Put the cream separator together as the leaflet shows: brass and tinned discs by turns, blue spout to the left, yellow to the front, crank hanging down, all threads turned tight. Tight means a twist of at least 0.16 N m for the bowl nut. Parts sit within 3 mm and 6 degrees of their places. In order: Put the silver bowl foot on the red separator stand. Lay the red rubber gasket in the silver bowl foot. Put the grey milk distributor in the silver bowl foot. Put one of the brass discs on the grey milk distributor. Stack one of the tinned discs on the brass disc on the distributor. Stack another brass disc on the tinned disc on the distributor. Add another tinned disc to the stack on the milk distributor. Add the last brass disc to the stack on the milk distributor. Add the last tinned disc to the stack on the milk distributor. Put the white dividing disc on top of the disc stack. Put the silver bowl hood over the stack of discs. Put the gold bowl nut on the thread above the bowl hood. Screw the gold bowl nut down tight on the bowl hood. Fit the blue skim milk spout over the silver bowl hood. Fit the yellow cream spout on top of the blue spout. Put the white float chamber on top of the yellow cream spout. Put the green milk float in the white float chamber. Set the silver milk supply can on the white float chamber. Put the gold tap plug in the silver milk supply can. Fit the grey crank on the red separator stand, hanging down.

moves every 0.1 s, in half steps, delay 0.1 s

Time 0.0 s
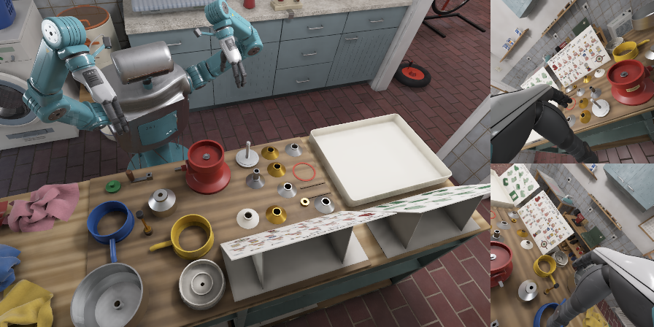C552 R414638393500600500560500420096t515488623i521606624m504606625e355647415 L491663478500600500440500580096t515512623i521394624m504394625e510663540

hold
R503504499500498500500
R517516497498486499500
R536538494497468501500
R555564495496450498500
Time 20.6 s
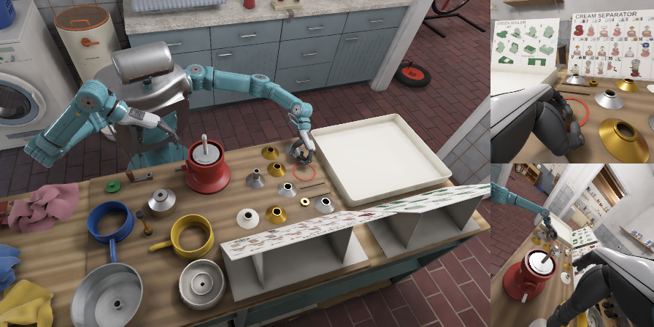C552 R435670401517598499598483495096t515488623i521606624m504606625e350675393 L562735433456576453427500568008t518469606i518436607m506457574e523711530

L500502500
L500514500
L500528500502502501500
L500534500
L500528500
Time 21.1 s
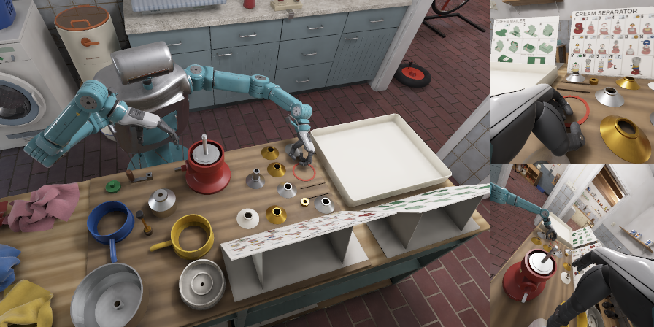C552 R435670401517598499598483495096t515488623i521606624m504606625e350675393 L562738433456577453427500569009t518470606i518436607m506457574e523712530

L500516500e499500502
hold
Li500500501
Lt500498501i500502501
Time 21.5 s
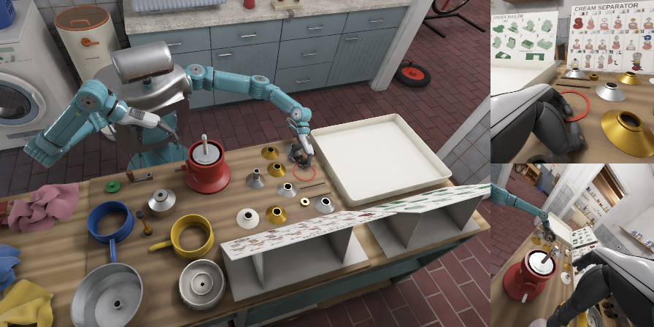C552 R435670401517598499598483495096t515488623i521606624m504606625e350674393 L562741433456577454427500569009t518470606i518436607m506457574e523713530

Lt500495501i500504501
Lt500495500i501505500
Li501505500
Li501505500
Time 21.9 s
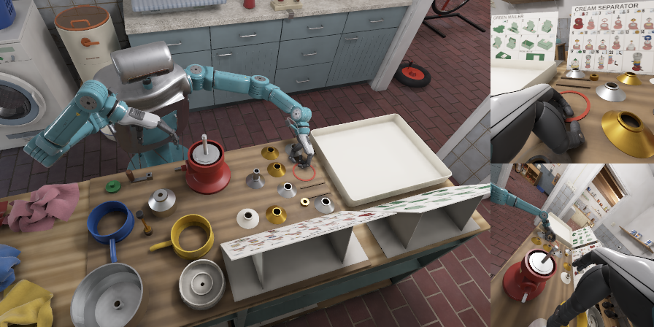C552 R435670401517598499598483495096t515488623i521606624m504606625e350675393 L562741433456577453427500569003t518466607i518440608m506457574e523713530

Lt499499500i500505500
Lt499498500i500505500
Lt499497500i500505500
Lt500497500
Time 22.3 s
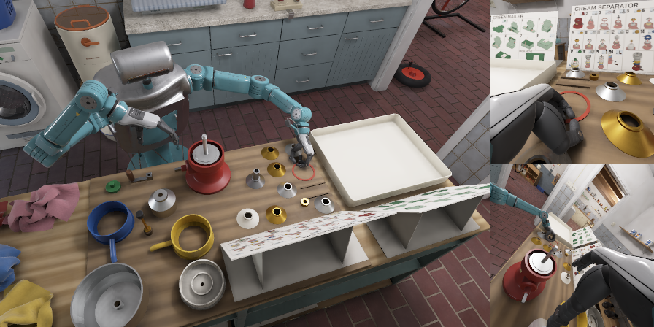C552 R435670401517598499598483495096t515488623i521606624m504606625e350675393 L562741433456577454427500569000t518464606i519445608m506457574e523713530

Lt500501499i500501499
Lt500499498i501502498m500500498
Lm500500497
Lt500498499i500503499m500500497
Lm500500497
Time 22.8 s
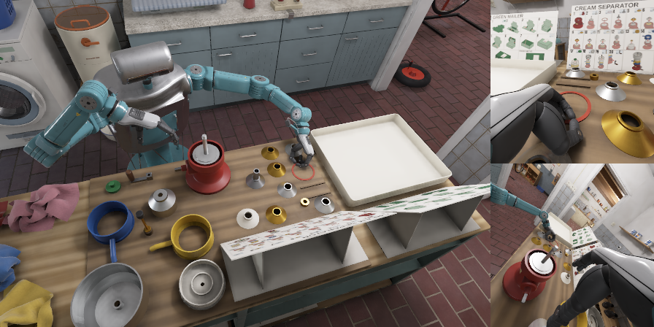C552 R435670401517598499598483495096t515488623i521606624m504606625e350675393 L562741433456577454427500569000t518464606i519447607m506457572e523713530

hold
hold
L500492500
L500482500
